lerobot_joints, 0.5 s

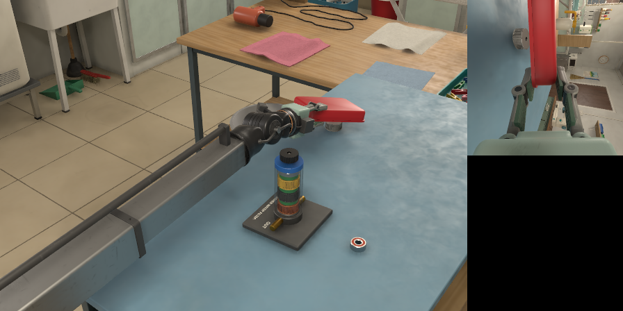R joints -1 92 298 287 -13 -18 103, 1314 4 96, 96 -5 -26, 26 -2 97, 29. Torso joints 449. Base. Camera 219 -646 788, 64 55 -54, 63 -77 -4
{"j1.pos": -0.9, "j2.pos": 92.0, "j3.pos": 297.7, "j4.pos": 287.3, "j5.pos": -12.9, "j6.pos": -17.7, "j7.pos": 103.4, "grip.pos": 30, "t1.pos": 449.1, "forward.pos": 0.0, "left.pos": 0.0, "turn_left.pos": 0.0}

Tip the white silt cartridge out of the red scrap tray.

{"j1.pos": -1.0, "j2.pos": 90.4, "j3.pos": 289.3, "j4.pos": 278.9, "j5.pos": -14.6, "j6.pos": -15.9, "j7.pos": 105.3, "grip.pos": 20, "t1.pos": 449.1, "forward.pos": 0.0, "left.pos": 0.1, "turn_left.pos": 0.0}
